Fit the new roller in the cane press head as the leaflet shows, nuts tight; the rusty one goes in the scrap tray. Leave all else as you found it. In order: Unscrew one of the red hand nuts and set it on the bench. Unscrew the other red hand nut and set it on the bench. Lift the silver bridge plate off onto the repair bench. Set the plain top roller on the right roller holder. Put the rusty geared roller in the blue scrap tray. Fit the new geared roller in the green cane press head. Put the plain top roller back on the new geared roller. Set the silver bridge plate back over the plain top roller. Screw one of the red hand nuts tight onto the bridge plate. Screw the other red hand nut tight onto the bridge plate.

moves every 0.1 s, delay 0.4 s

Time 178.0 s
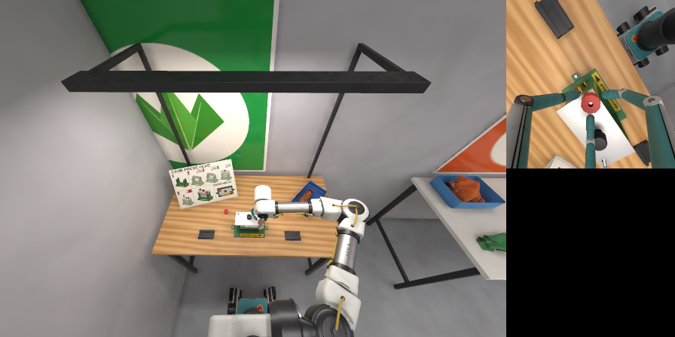C549 R509740355500600500421500439044t500472699i525514699m475514699e596658326

R499498499501424500500e502497499
R499499499500424499500
R499499499500424499500
R498499499500436500500t500505500i495497500m504498500
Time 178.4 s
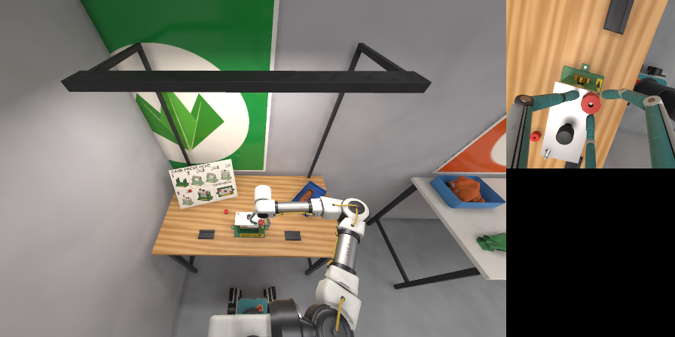C549 R509739355500600500494500400044t500472699i525514699m475514699e596656326

R499499499500458500500t500510500i491495500m509495500
R499499499500479500500t500511500i491495500m510495500
Rt500503499i495497499m505497499
Rt500508497i489493496m512494496
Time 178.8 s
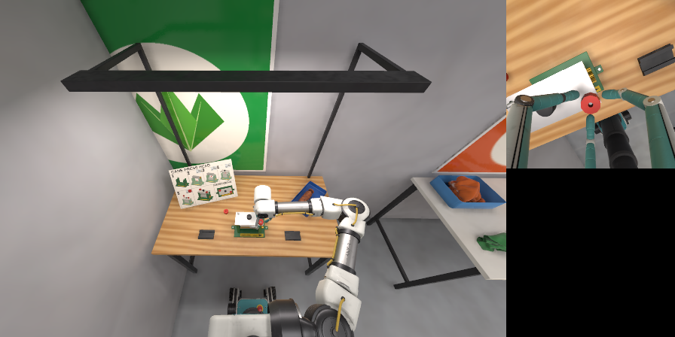C549 R510739355500600500572500430044t500472699i525514699m475514699e596656326

Rt500514495i481488492m520489492
Rt500515495m520489492
hold
R499498498500504500500
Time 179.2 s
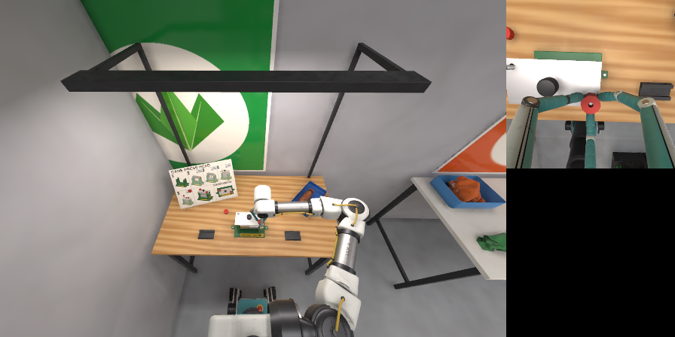C549 R510739355500600500588500452030t500479699i518511700m481511700e596656326

R499498498500524500500e502498499
R499498498500547500500
R499498499500565500500t500511497i484492494m515490494
R499499499501572500500t500509498i487494496m511491496
R499499499501575500500e502500499
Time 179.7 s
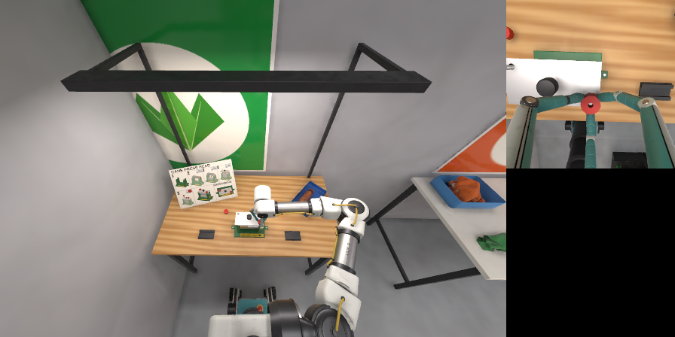C549 R509739355500600500585500447027t500480698i517509699m482511699e596656326

R499498499500576500500m511490496
R499499499500576500500
R499499499500576500500
R499499499500576500500i486494495e502501499
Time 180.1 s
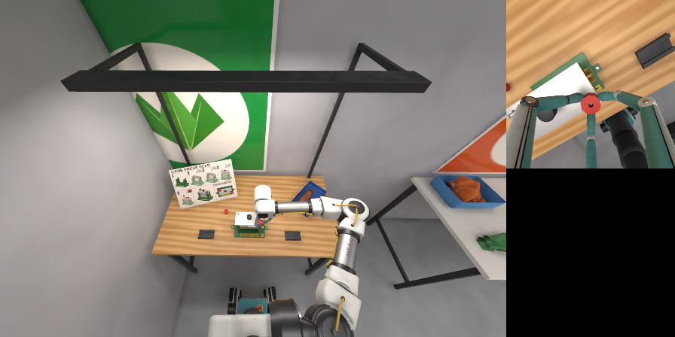C549 R509740355500600500525500403028t500480699i518509699m482511699e596656326

R499499499500576500500t500510497i485494495m512490495
R499499499500576500500t500509497i486494495
R498499500500576500500
R499499500500576500500e502502499
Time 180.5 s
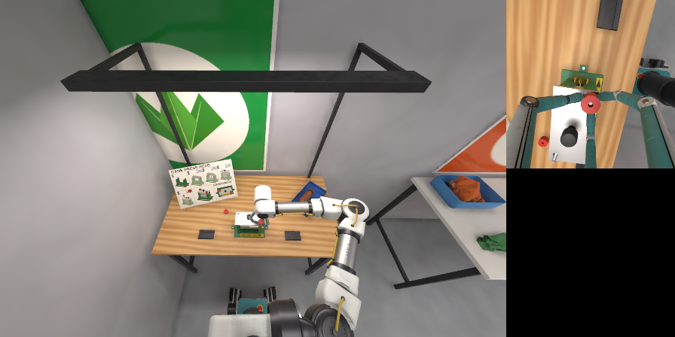C549 R510739355500600500443500418028t500480699i518509699m482511699e596657326

R499499500500576500500
R499498499500576500500t500511497i484493495m513489495
R499499499500576500500t500513496i482492494m515488494
R499499499500577500500t500515496i480491493m517487493e501503499
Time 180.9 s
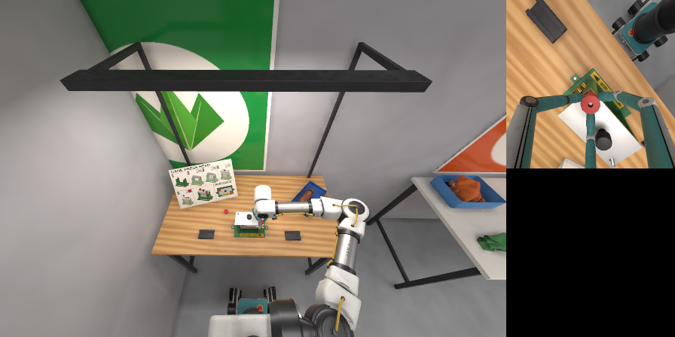C549 R509739355500600500401500489028t500480698i518509699m482510699e596657326

R499499499500577500500t500509498i487495496m511490496
R499498500500576500500e502499499
R499499499501576500500t500510497i486494495m512489495
R499499499500576500500t500512497i485493495m513489495
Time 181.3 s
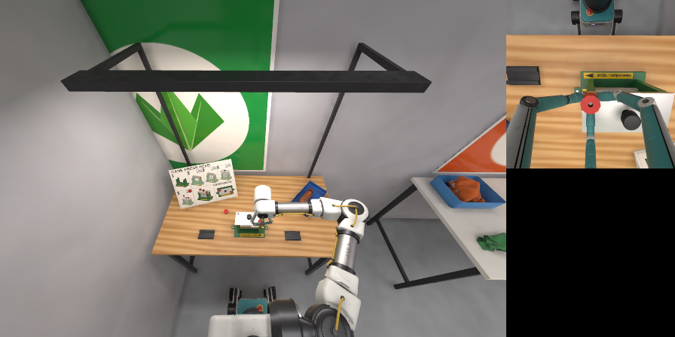C549 R510740355500600500427500568028t500480698i517509699m482510699e596658326

R499498499500576500500t500513496i484493494m514489494
R499499499500576500500i483492494m516488494e501503499
R499499499500576500500t500513496
R499499499500576500500
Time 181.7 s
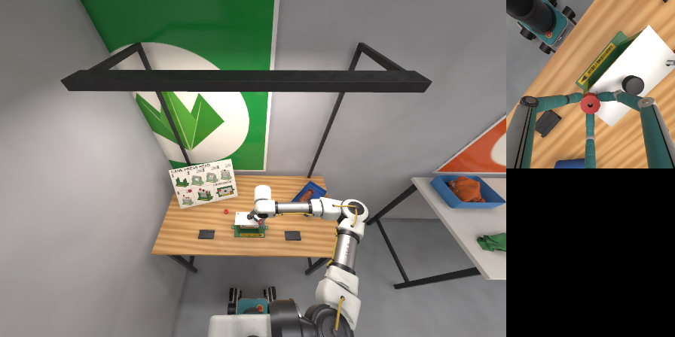C549 R510739355500600500504500600028t500479699i517509699m482510699e596658326

R499499499500572500500t500510497i488494496m512491496e501503499
R499498499500554500500t500503499i496498499m504497499
R499498498500531499500t500499500i501500500m499500500
R499499498501513500500t500499500i501501500m499500500
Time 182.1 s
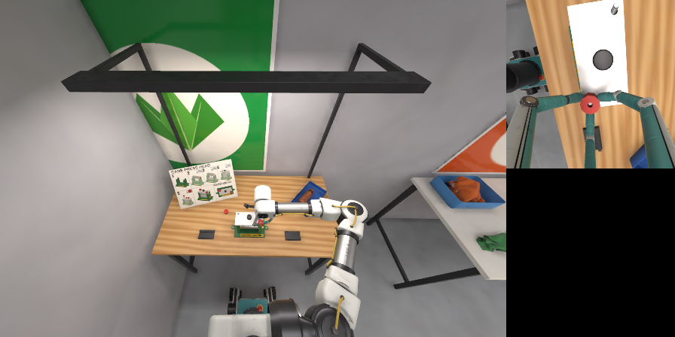C549 R510741355500600500578500562028t500480699i517510699m481510699e596661326

Rt500498500i501501500m499500500
R499499499t500498500i501501500m498501500
Rt500495500i505503500m496502500
Ri505504500m496503500
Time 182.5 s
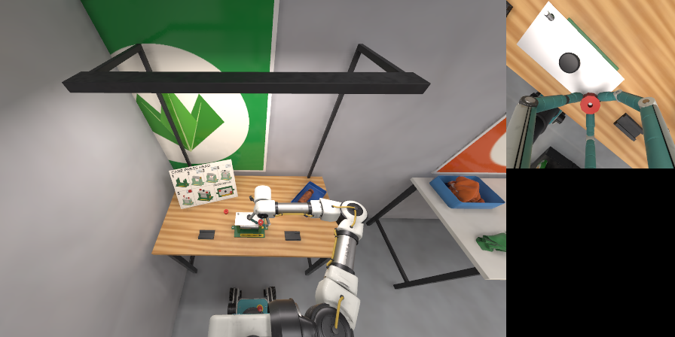C549 R510741355500600500598500520031t500478699i519510699m480511699e596661326

Rt500497501i504503500
R499499499500487499500t500498501
R499499499500465499500
R499499499500443499500e500498500
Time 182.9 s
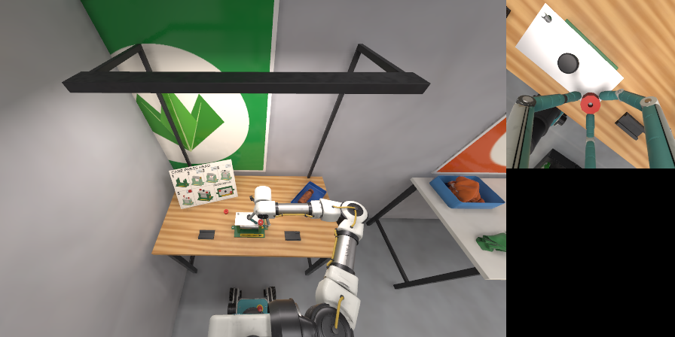C549 R510741355500600500598500519041t500473699i523513699m476513699e596661326

R499499499500430500500
R499499498500426500500e502494499
R499499498500425500500
R499499499500424500500
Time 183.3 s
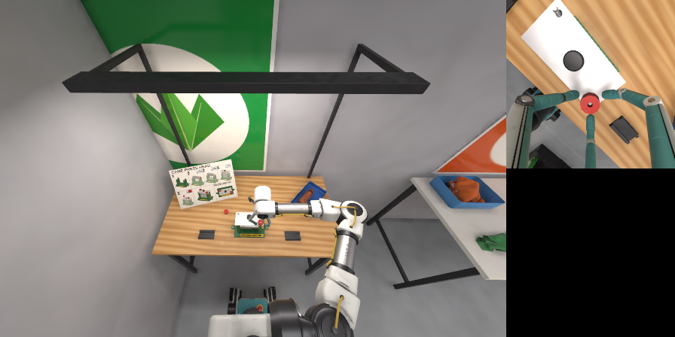C549 R510741355500600500588500547044t500471700i525514699m475514699e596661326

R499499499500424500500
R499498499500424499500
R499499499500424499500e500496500
R498499499500424499500
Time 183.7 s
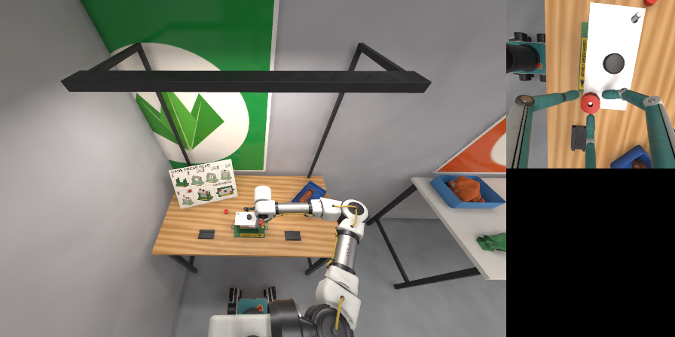C549 R510740355500600500524500597044t500471700i525514699m475514699e596658326

R498499499500425500500
R499499499500425500500
R499499499500424500500e501499499
R499499499500424499500
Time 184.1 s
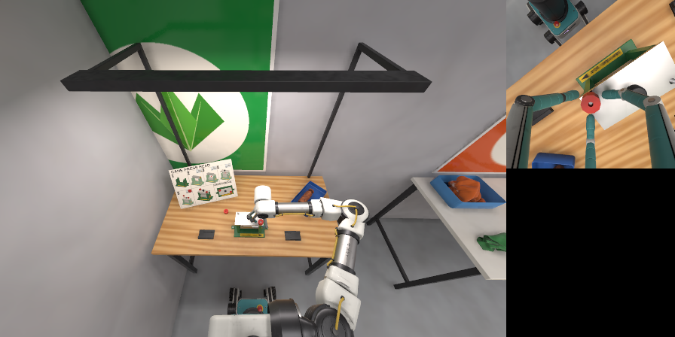C549 R510739355500600500442500581044t500471700i525514699m475514699e596657326

R499499499500424499500
R499500499500424499500e500497500
R499499499500424500500
R499498499500424500500
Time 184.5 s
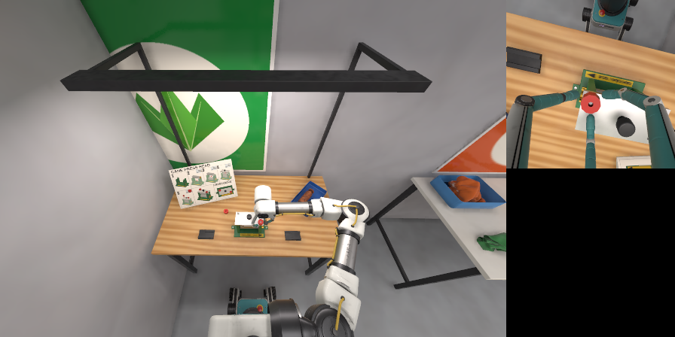C549 R509740355500600500400500510044t500471700i525514699m475514699e596658326

R499498498500425500500
R499499498500425500500e502496499
R499499499500424500500
R499499499500424500500
